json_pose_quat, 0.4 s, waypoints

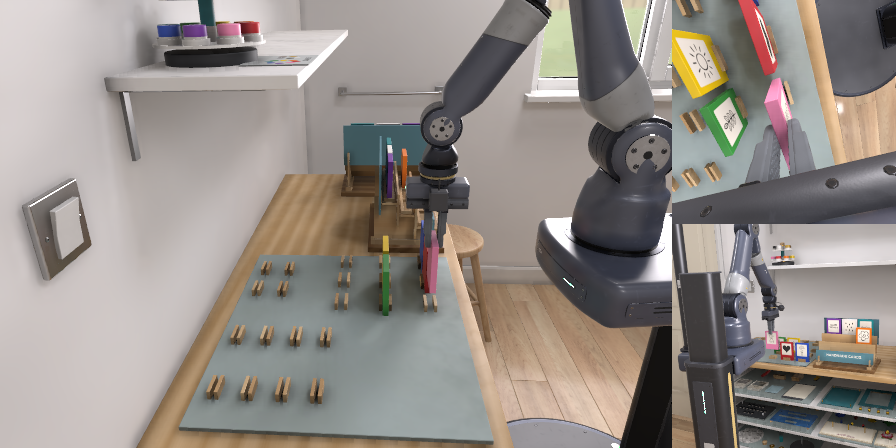R 378 -50 158, 0 1 -100, -99 13 0, 11. Base. Camera 595 812 581, -3 -91 -40, -100 5 -2
{"arm": {"position": [0.378, -0.050, 0.158], "rotation": [0.003, -0.658, 0.753, 0.003], "gripper": 0.011}, "base": [0.000, 0.000, 0.000]}

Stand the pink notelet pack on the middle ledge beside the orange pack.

{"arm": {"position": [0.377, -0.071, 0.220], "gripper": 0.009}}
